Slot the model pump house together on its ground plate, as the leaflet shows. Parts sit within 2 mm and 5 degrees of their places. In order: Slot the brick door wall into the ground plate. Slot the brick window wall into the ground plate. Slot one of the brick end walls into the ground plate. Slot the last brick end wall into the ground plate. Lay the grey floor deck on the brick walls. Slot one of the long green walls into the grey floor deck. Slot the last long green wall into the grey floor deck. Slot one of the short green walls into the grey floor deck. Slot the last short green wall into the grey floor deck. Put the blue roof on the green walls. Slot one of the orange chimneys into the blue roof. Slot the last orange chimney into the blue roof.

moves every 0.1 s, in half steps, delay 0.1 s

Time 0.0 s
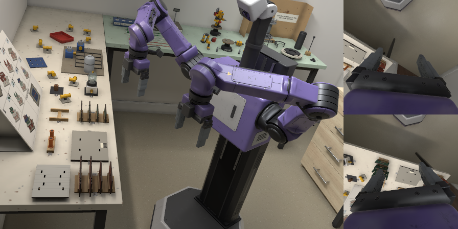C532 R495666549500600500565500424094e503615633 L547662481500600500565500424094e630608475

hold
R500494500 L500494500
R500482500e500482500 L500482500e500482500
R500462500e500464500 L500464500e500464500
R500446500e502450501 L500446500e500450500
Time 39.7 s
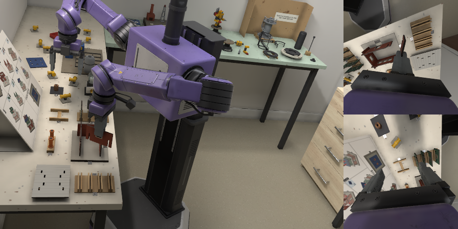C532 R427673573500600500600500505094e420621656 L475682494500600500478500403003e551609462

L478482529500458500500e472472521
L478484529502458501500e473474522
L479486527500460500500e473474522
L483494525500464500500e474478520
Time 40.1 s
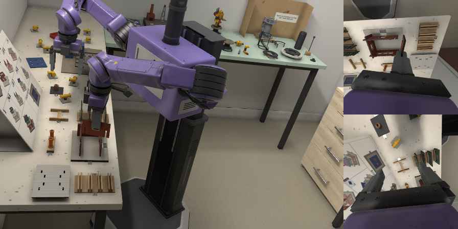C532 R427673573500600500600500505094e420621656 L471679499500600500505500400003e545604466

L485506521500470500500e476486516
L488532516502478501500e477500507
L492552509502486501500e475512499
L498552503e480516495
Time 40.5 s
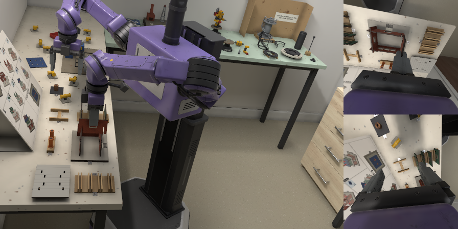C532 R427673573500600500600500505094e420621656 L469683503500600500521500402003e541603468

L502538501e487514495
L502520501e495508497
Le498504499
hold
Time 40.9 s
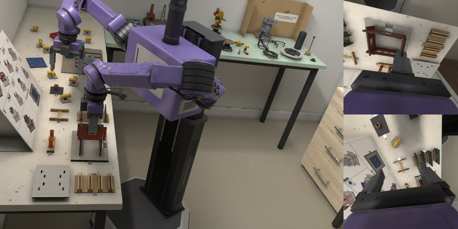C532 R427674573500600500600500505094e420621656 L469689503500600500521500402003e539605467

hold
hold
L498508499
L498518499498498499500
L500530500
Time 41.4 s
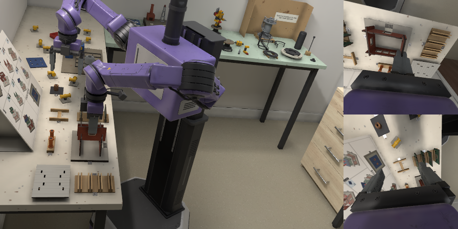C532 R427673573500600500600500505094e420621656 L469689503500600500521500402003e539605467

L500534500
L500538500e489520491
L500540500
L501542498
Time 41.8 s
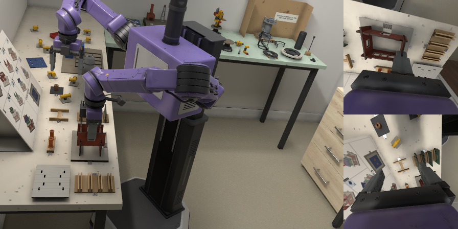C532 R427673573500600500600500505094e420621656 L468697503500600500522500402003e536608467

L500544500
L500538500
L502530501
hold
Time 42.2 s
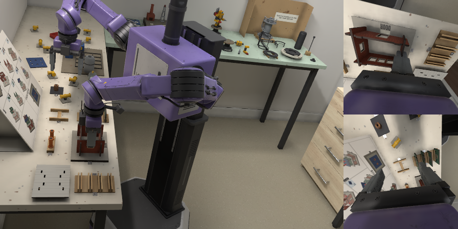C532 R427673573500600500600500505094e420621656 L468704503500600500522500402003e533611466

L500506500
L500502500
hold
hold
R500500500500500500476 L500502500500500500540
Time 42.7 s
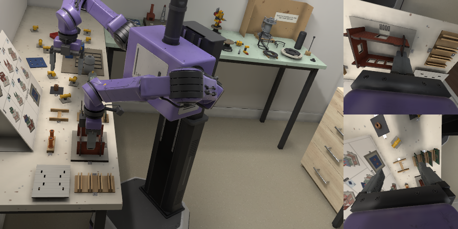C532 R427673573500600500600500505094e420621656 L469705503500600500522499402003e533611466

L500502500500500500540
L500502500500500500540
L500500500502500501526
hold
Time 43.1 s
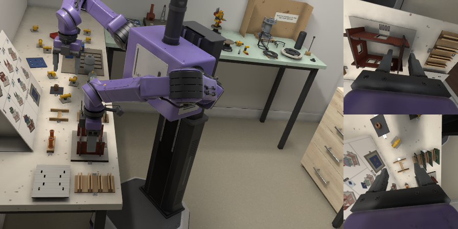C532 R427674573500600500600500505070e420621656 L468705503501600500522499402069e533611466

hold
L500488500
L500472500
L499450497497502501500e518484501
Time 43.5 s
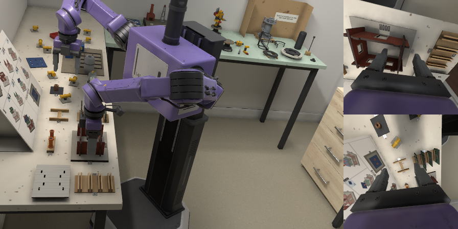C532 R427673573500600500600500505070e420621656 L468704503500600500522500402070e534610466

L499434495500504500500
L496436486500510500500
L495450474500518500500
L492472463500526500500
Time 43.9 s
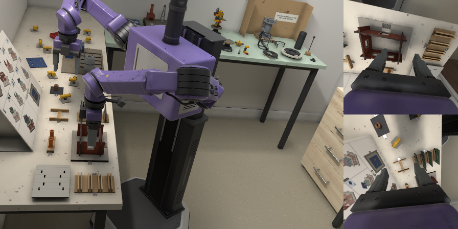C532 R427673573500600500600500505070e420621656 L468694502500600500519500402070e538607466

L487490451500534500500
L486502445500538500500
L486506441498542499500e507534481
R503502488 L486504441498542499500e507534481
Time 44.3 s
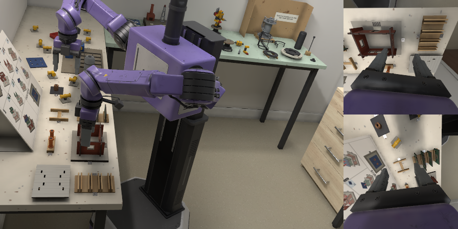C532 R427674573500600500600500505070e420621656 L466691492500600500496500400070e541611463

R505504468500498500500 L484504440500542500500
R509510441500496500500 L484504440500542500500
R515514411500496500500e477454408 L485504438500542500500
R518518390500494500500e477454385 L485504438500542500500
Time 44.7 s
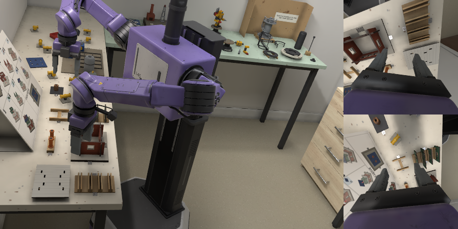C532 R429675566500600501600500507070e417615646 L463691481500600500469500405070e542617460

R519518381498494499500e482464373 L486504441500542500500
R520518379497494501500e489474373 L486504441499542502500
R520520379497494501500e496484372 L486502441499542502500
R521520380497494501500e504492375 L486504441499540502500
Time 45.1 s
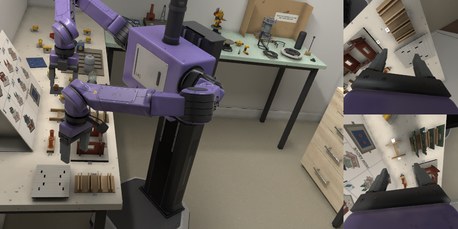C532 R432678544500600501599500511070e415609622 L460692470500600500444500417070e542622458

R522520379498494499500e509502378 L483504442500540500500
R520520379498494499500e516510382 L483504442498542499500
R520520379497494501500e521518385 L483504442498542499500
R519520381497494501500 L486504441499542502500
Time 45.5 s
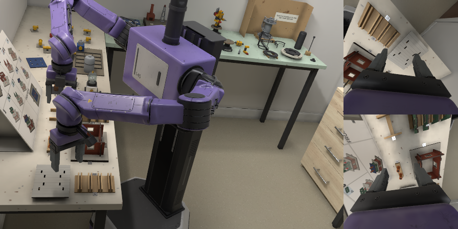C532 R436682522500600501599500515070e418610599 L457693459500600500424500435070e540626458

R520518379497494501500 L486502441499542502500
R520522382497494501500 L488504442499542502500
R517526387497494501500e546544402 L486502445500540500500
R515542402497494501500e543552414 L485508450500536500500
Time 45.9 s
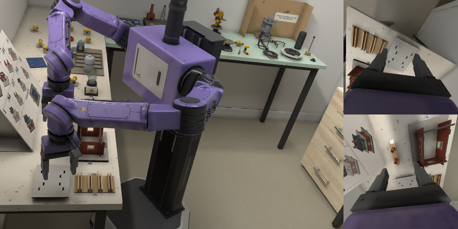C532 R439686500500600501598500519070e426616578 L455694448500600500410500457070e537630458

R513562419e539560426 L487516455500532500500
R508574442497498501500e530556446 L491530464497526501500
R504574465497498501500e516552465 L494548475497516501500
R500562484 L496552486499508502500
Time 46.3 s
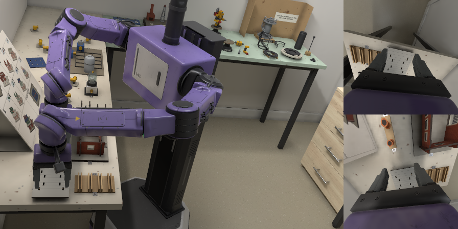C532 R442695487500600501598500521070e431624568 L453697441500600501403500474070e534633458

R499544495 L498542496
R498526499 L499524502500502500500
L499510502
hold
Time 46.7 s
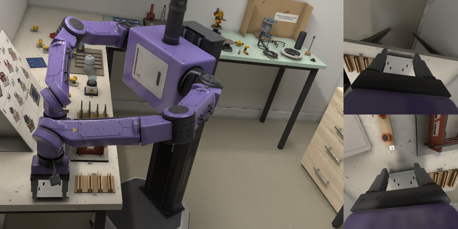C532 R442705485500600500598500521070e432630566 L452705439500600500402500478070e533637458

hold
hold
R500514500 L502514501
R501530498 L502530501
R501542498 L502542501e498522499
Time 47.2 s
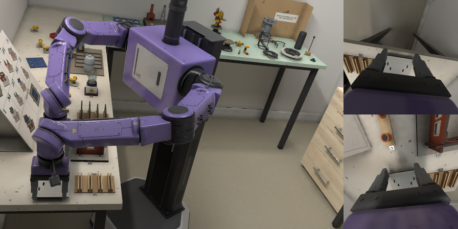C532 R442706485500600500598500522070e432631565 L452706439500600500402500478070e533638458

R500542496 L499542502e500524500
R501532494 L499532506
R504518489 L497518512
R504506486 L498506515
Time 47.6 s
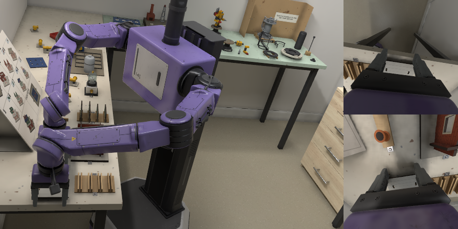C532 R442713484500600500598500522070e433635564 L452713440500600500402500478070e532641458

R503502488 L498502515
R502500492 L497500510
hold
hold
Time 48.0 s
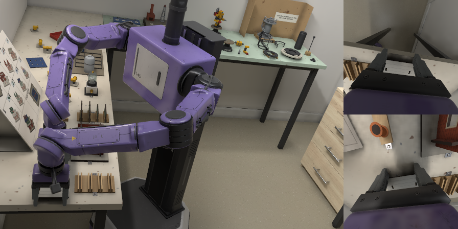C532 R442714482500600500598500522070e435635562 L452714441500600499402500478070e532641458

hold
R501488494 L497488510
R501470494 L497470510
R501440494 L497442510
R505418496498502499500e498466508 L497420512
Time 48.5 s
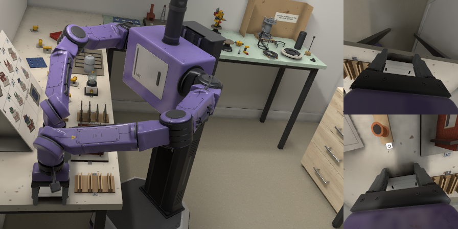C532 R442711482500600501598500522070e435633563 L452711441500600499402500478070e533639458

R507412504 L501414522
R509418517 L504420533e517468498
R515436537 L511440553
R523454555 L519458571
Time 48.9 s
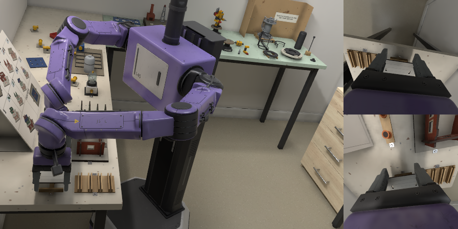C532 R443698484499600501598500522070e433627565 L453698442500600499402500478070e535633458

R532470577 L525472591
R535480590e460454569 L531480606
R539484599e461458574 L534484615
R540484602e465462575 L535486618
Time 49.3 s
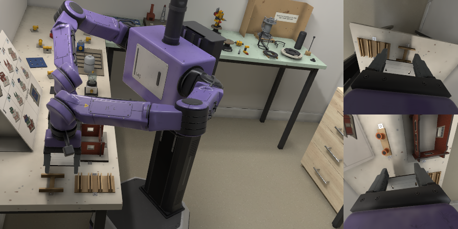C532 R447692497499600501598501521070e427617576 L457692456500600498402500478070e541628457

R540484602e473462574 L535486618e522484499
R539484599e478466573 L535488618e513484501
R538484597e483470569 L534488613e508484502
R536488588e486476564 L532490604e504482505
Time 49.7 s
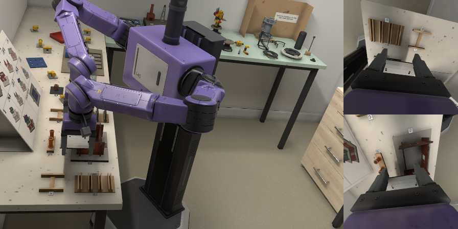C532 R455689519499600501598501521070e421608593 L465689478500600498402500478070e545624457

R532500577e488486553 L528502595e498488503
R527516565 L524518581e494496503
R520534542 L516536560e488508500
R513546521 L509548540e488518497
